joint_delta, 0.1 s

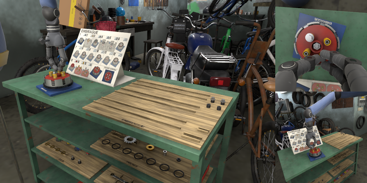R joints 94 1 -116 81 -65 7 101, 773 157 108, 1 0 -100, 34 94 1, 0, tips 0 -12 176, 15 7 176, -15 10 177. Torso joints 789. Base. Camera -171 -511 403, 90 24 -37, 25 -97 0

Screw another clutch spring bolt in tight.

R496499498495500502500500t500507498i500497498m500497501 B500500500
